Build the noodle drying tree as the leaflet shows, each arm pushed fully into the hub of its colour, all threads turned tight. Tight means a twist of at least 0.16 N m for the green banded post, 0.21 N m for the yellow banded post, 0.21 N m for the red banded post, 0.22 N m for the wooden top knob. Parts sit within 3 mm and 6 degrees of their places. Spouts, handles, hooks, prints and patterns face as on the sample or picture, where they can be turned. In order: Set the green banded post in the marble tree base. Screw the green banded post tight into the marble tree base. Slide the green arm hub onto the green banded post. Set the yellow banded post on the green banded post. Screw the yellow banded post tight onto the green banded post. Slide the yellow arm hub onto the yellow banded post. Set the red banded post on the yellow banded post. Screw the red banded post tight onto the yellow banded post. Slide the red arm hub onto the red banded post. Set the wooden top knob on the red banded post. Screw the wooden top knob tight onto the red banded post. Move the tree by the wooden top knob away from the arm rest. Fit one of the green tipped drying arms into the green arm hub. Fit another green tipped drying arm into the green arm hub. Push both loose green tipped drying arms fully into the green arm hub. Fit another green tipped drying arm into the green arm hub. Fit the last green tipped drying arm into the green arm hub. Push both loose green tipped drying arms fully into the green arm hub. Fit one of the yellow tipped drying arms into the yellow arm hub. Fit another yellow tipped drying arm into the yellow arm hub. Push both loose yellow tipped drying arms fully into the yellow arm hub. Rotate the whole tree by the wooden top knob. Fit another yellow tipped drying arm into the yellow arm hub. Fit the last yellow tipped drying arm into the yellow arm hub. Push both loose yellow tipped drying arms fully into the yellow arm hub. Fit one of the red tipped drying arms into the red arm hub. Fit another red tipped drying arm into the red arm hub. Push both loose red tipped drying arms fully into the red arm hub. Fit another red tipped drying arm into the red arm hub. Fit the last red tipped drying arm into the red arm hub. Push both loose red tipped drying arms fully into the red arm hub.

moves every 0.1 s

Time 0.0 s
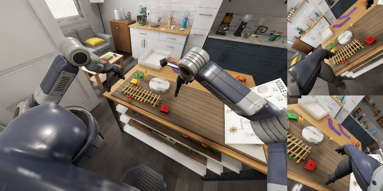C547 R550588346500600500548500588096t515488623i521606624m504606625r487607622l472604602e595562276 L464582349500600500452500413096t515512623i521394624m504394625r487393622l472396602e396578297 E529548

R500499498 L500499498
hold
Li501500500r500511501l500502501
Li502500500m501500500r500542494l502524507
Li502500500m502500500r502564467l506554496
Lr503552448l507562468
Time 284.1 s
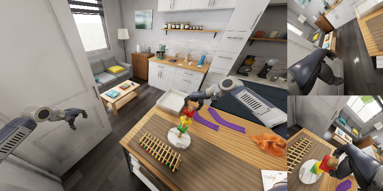C537 R579607361500600500427500568047t513515624i525577625m507577625r490540562l479539556e620567273 L401622343497600502480501402074t515498624i524409625m507409626r490460566l479461560e376583242 E500537

R500499499500484500500t502506500i499496500m499496500
R500500498
R500499497500501500500i500496500m500496500
Rt500503500i500496500m500496500
R501499499500502500500t500503500i500496500m500496500
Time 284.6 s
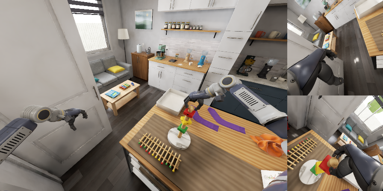C537 R578608361500600499416500554037t515521624i524573625m506572625r491540566l479539559e619568275 L401623343497600502480501402074t515498624i524409625m507409626r490460566l479461560e376583242 E500537

R500500499500503499500t500503500i500496500m500496500
R500500499500509499500t500501500i499500500m500500501
R500500499501517500500t501514497i499495499m500495498r500500499l500501499e506495490
R500500498501527500500t503526492i498489497m500489495r500500497l501500498
R500499498500536500500t504533489i498484496m499485494l501500497e509482482
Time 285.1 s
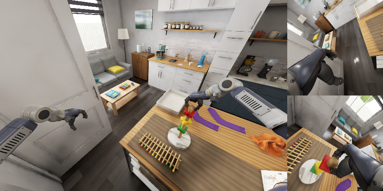C537 R579608361501600500432501574031t513524624i524570625m506569624r491540564l479539558e621566270 L401623343497600502480501402074t515498624i524409625m507409626r490460566l479461560e376583242 E500537

R500499498500535500500r500500497l501501497
R499498499501528500500t509531489i498483495m499485495r500500497l501500497
R499498499501518501500t512530489i498482495l500500498
R498498499500508501500t514530489r499500497l500500498
Rt514530489i497482495m500488496l500500498
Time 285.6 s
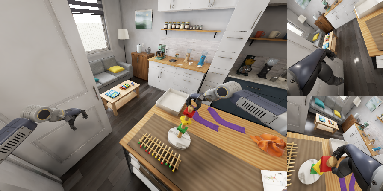C537 R579608361500600500469500595026t508527623i526569625m505566624r491540560l479539554e623558266 L400623343497600502480501402074t515498624i524409625m507409626r490460566l479461560e376583242 E500537

Rt514530489m500489496r500501497l500501498
Rt513527491i496484495m500490496
R496499498500499500500t506513497i498492498m500496498r500501500
R497499498500498500500t500499500i501500500m500501500r500499502l500499501e499498502
R497499498499496500500t500498500i501502500m500502500
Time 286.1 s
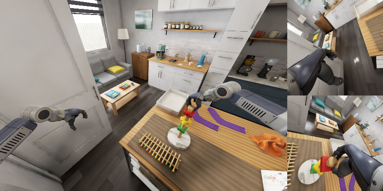C537 R579608361500600500468500595028t508526623i525570625m505566624r490541558l479540553e623558266 L400622343497600502480501402074t515498624i524409625m507409626r490460566l479461560e376583242 E500537

R497499498499494500500t500497500i500503500m500503500
R497499498500489500500t501497500i500504500m500503500
R499499498500482500500t504493500i499506500m500508500r500500502l501500502
R500499499500473500500t506492501i499504500m501509501l501499502
R501500499500465500500t506495501i498502500m501507501l500501504e492517517
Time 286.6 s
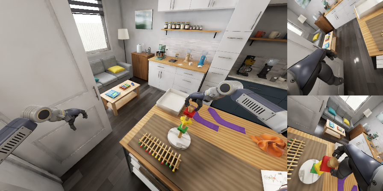C536 R579608361501600500442500582043t511518623i525576625m505575624r491540561l479539555e622563269 L401623343497600502480502402074t515498624i524409625m507409626r490460566l479461560e376583242 E500537

R501500499500467501500t504499501m501502501r500500502l500500503
R500499500500473501500t502503500i499498500m500499500r499501505l500500504
R499499499500484500500t501506500i500495500m500495500
Ri500495500m500495500
R500499497500501499500t500504500i500495500m500495500r500500501
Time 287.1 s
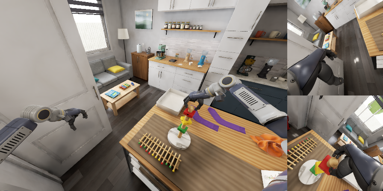C537 R578608361500600500415500552038t515520624i524573625m506574625r490540566l479539560e618567275 L401623343497600502480501402074t515498624i524409625m507409626r490460566l479461560e376583242 E500537

R500499497500503500500t500499500i500495500m500495500
R500499498500503500500i500495500m500495500
R501500499500502500500i499500500m500495500
R501500499500508500500t500503500i499499500m500499500
R501500499500517500500t501517497i499493498m500494497r500500498l500501498e506494489
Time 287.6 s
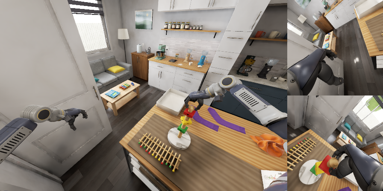C537 R578608361500600500419500559035t515519624i523570626m506569626r490540566l479539560e619567274 L401623343497600502480501402074t515498624i524409625m507409626r490460566l479461560e376583242 E500537

R501499498500528500500t503529492i499486496m500488495r500500497l501500497
R501499498500536500500t504533489i498483495m499485494l501500497e509481483
R500499498501535500500m499485494r500500497l501501497
R500499499501529500500t511532489i497482494m499483493r500500497l501500497
R500499499500518500500l500500498
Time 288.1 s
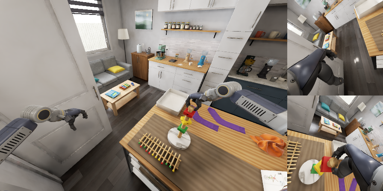C537 R578608361500600500463500593028t506525623i525567625m506568625r490540562l479540556e623559267 L401623343497600502480501402074t515498624i524409625m507409626r490460566l479461560e376583242 E500537

Rt516531490r500500497l500500498
hold
R500498498t518532489m499484494r500501497l500501498
hold
Rt520532488i495482494r500501498l500501498
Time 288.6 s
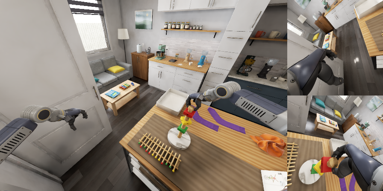C537 R578608361500600500468500595027t507525623i526567625m505567625r490541558l479540553e623557266 L401623343497600502480501402074t515498624i524409625m507409626r490460566l479461560e376583242 E500537

R499498498500500500500t513522495i497488497m500490497l500500499
R499498498500498500500t503505499i499497499m500498499r500500501l500500501
R499498498500496500500t499499500i501500500m500501500e499499502
R499499498500497500500t499498500i500502500m500503500
Rt499497500i500503500m500504500
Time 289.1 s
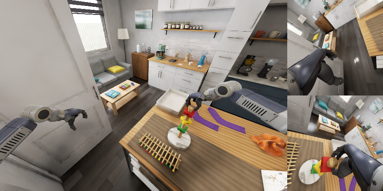C537 R578607361500600500464500593031t507523623i526569625m505568625r490541558l478540553e623557266 L400622343497600502480501402074t515498624i524409625m507409626r490460566l479461560e376583242 E500537

Rt501495500i500505500m501505500r500499501
R500496498t505490500i499510500m501511500r500499503l501499502
R501488499t506492501i498509500m501509500r500498503l501499504
R501477499t506495501r500500502
R501465499500501500500t504499501r500500502l500500504
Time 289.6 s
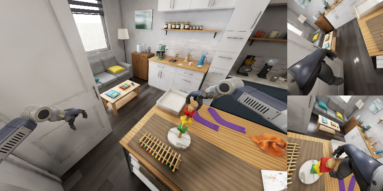C537 R578602361500600500464500593052t512513624i524580625m506580625r490539562l479539556e623555267 L401622343497600502480501402074t515498624i524409625m507409626r490460566l479461560e376583242 E500537

R501459501500502500500r500500502l500500502e495477505
R500463508500502500500t502501500r500500502l500500502e493486512
R499474518r500500502e490500522
R500493529500501500500
R501506535
